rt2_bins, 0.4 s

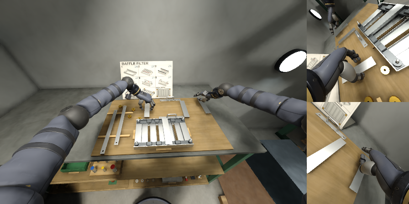R 679 -347 907, -1 0 -100, 98 18 0, 40, tips 26 84 89, 25 135 106, 4 142 112, -10 37 59, -21 38 54. L 645 44 901, 0 0 -100, 1 100 0, 45, tips 15 -17 124, 24 -76 125, 6 -76 125, -9 -41 66, -21 -39 60. Base. Camera 135 -1 1400, 76 0 -65, -1 -100 0

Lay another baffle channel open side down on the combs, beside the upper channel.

0 143 109 121 129 128 103 148 128 128 128 128 128 128 128 128 128 128 128 128 128 128 128 128 128 128 128 128 128 137 128 128 128 128 128 128 128 128 128 128 128 128 128 128 128 128 128 128
